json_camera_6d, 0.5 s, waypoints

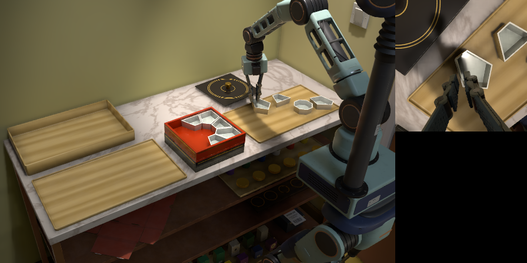R 239 -146 1848, 8 81 58, 99 -12 3, 13. Base. Camera 1830, 1 -82 -58
{"arm": {"position": [0.239, -0.146, 1.848], "rotation": [-0.094, -0.574, 0.814, 0.992, -0.121, 0.029], "gripper": 0.013}, "base": [0.000, 0.000, 0.000]}

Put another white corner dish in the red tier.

{"arm": {"position": [0.238, -0.117, 1.868], "rotation": [-0.093, -0.574, 0.814, 0.992, -0.120, 0.029], "gripper": 0.012}, "base": [0.000, 0.000, 0.000]}
